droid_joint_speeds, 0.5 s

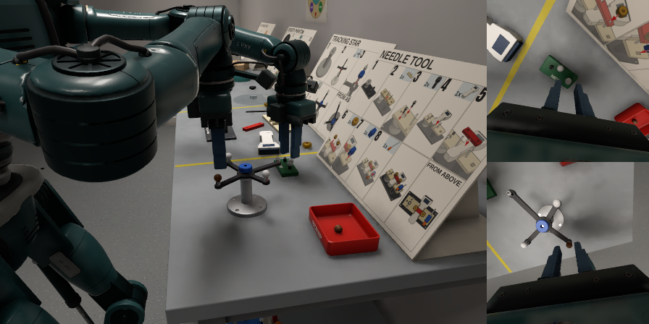R joints 77 27 -77 106 -99 99 -103, 416 -70 127, 1 0 -100, 1 -100 0, 26. L joints 86 18 -99 62 -88 79 -105, 574 110 59, 0 -1 -100, 50 -86 1, 26. Torso joints 431. Base. Camera 424 -627 361, 5 91 -40, 100 -7 -4

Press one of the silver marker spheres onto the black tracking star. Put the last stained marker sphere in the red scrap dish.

[-0.02, 0.00, -0.01, 0.03, -0.02, -0.01, 0.03, 0.77, 0.00, 0.00, 0.00, 0.00, 0.00, 0.00, 0.00, 0.77, 0.000, 0.000, 0.000, 0.000]
